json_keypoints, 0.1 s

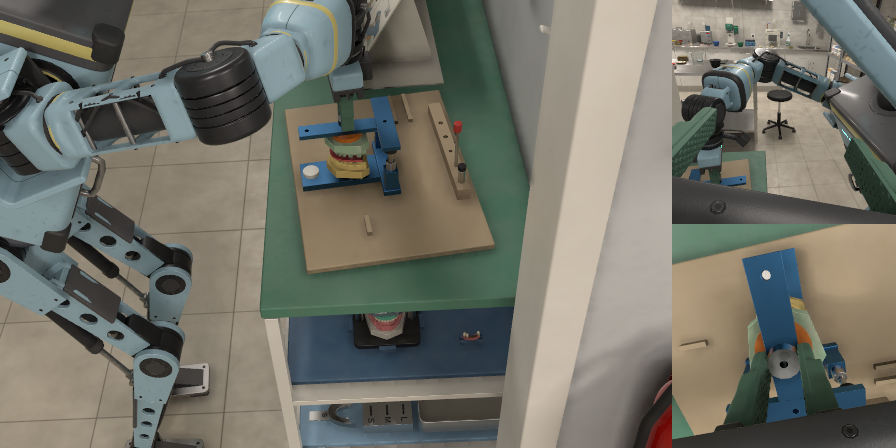R 506 -84 135, 0 0 -100, -12 99 0, 24. L 371 193 449, -14 -99 -7, -97 15 -18, 110. Camera 514 -1193 990, -3 71 -70, 100 -3 -6
{"right": {"points": [506.6, -83.2, 254.9, 509.2, -105.5, 134.9, 503.7, -61.6, 134.8]}, "left": {"points": [388.3, 311.5, 457.4, 308.0, 203.1, 437.1, 434.2, 183.0, 460.9]}}

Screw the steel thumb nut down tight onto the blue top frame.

{"right": {"points": [506.3, -83.3, 250.8, 502.7, -93.0, 130.8, 509.3, -73.9, 130.8]}, "left": {"points": [388.7, 311.7, 456.8, 308.4, 203.3, 436.6, 434.6, 183.2, 460.3]}}
